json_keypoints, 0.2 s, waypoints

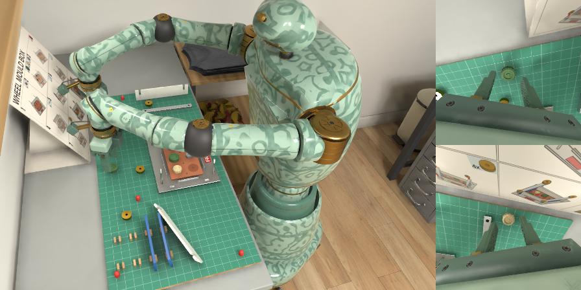R 662 -233 49, 0 0 -100, 42 -91 0, 45. L 639 -10 48, 0 0 -100, -42 -91 0, 50. Base. Camera 598 775 867, -25 -67 -70, -95 29 6
{"right": {"points": [661.9, -233.0, 168.9, 648.4, -203.5, 48.9, 675.8, -262.0, 48.8]}, "left": {"points": [639.2, -10.4, 168.0, 624.3, -41.5, 47.9, 653.7, 21.9, 48.1]}, "base": [0.0, 0.0, 0.000]}

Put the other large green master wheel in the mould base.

{"right": {"points": [661.8, -232.9, 168.9, 648.3, -203.4, 48.9, 675.7, -261.9, 48.9]}, "left": {"points": [640.7, -11.0, 159.3, 625.8, -42.1, 39.1, 655.2, 21.2, 39.4]}, "base": [0.1, 0.2, 0.000]}
